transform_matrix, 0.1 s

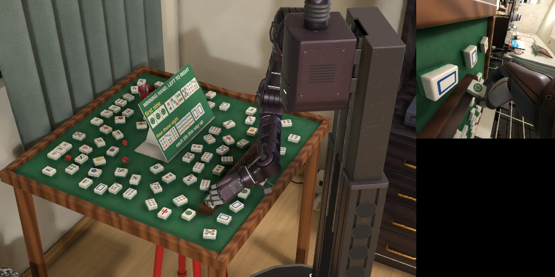R 314 -17 52, 67 -46 -58, 57 82 0, 17, tips 13 18 105, 13 58 105, 6 37 52, -8 35 48, -18 35 43. Base. Camera 476 1558 1367, -8 -82 -57, -100 10 0
matrix: -0.475 0.573 0.668 0.314 0.335 0.820 -0.465 -0.017 -0.814 0.002 -0.582 0.052; gripper: 0.017; thumb: 0.013 0.018 0.105; index: 0.013 0.058 0.105; middle: 0.006 0.037 0.052; ring: -0.008 0.035 0.048; little: -0.018 0.035 0.043
base: 0.000 0.000 0.000

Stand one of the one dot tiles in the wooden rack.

matrix: -0.492 0.580 0.649 0.305 0.356 0.815 -0.458 -0.013 -0.795 0.006 -0.607 0.062; gripper: 0.033; thumb: 0.013 0.007 0.105; index: 0.013 0.070 0.105; middle: 0.006 0.037 0.057; ring: -0.008 0.035 0.050; little: -0.017 0.033 0.045
